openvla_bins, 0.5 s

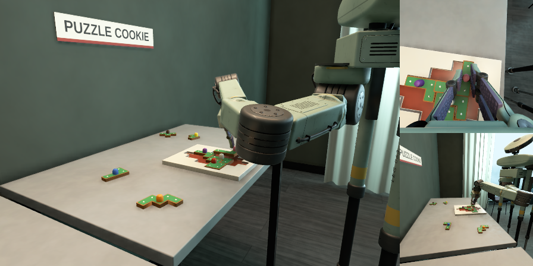R 131 39 996, 19 74 64, 92 9 -38, 17. Base. Camera 336, 0 -97 -24

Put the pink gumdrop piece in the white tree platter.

127 135 129 128 128 128 28 128 128 128
